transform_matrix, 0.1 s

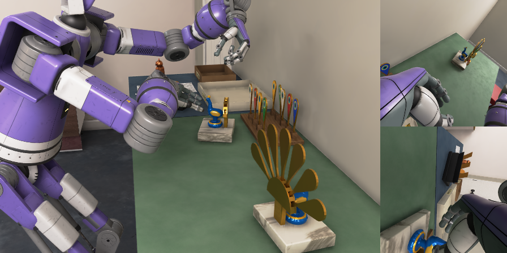R 417 202 927, 80 30 -52, -38 92 -6, 33, tips 15 21 124, 21 70 125, 4 68 126, -12 70 122. L 504 125 1120, -62 -51 -59, -78 44 44, 22, tips 15 -28 124, 24 -65 125, 6 -65 125, -10 -40 66. Base. Camera 542 -1119 1371, -11 93 -36, 99 11 -2
right matrix: -0.461 -0.378 0.803 0.417 -0.242 0.924 0.296 0.202 -0.854 -0.058 -0.518 0.927; gripper: 0.033; thumb: 0.015 0.021 0.124; index: 0.021 0.070 0.125; middle: 0.004 0.068 0.126; ring: -0.012 0.070 0.122
left matrix: -0.034 -0.782 -0.623 0.504 -0.737 0.441 -0.513 0.125 0.675 0.442 -0.591 1.120; gripper: 0.022; thumb: 0.015 -0.028 0.124; index: 0.024 -0.065 0.125; middle: 0.006 -0.065 0.125; ring: -0.010 -0.040 0.066
base: 0.000 0.000 0.000

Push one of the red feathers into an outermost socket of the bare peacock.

right matrix: -0.462 -0.378 0.802 0.417 -0.242 0.924 0.296 0.202 -0.854 -0.057 -0.518 0.927; gripper: 0.025; thumb: 0.015 0.025 0.124; index: 0.021 0.065 0.125; middle: 0.004 0.062 0.126; ring: -0.012 0.065 0.122
left matrix: 0.036 -0.686 -0.727 0.528 -0.673 0.521 -0.525 0.097 0.739 0.508 -0.443 1.116; thumb: 0.015 -0.028 0.125; ring: -0.010 -0.040 0.067
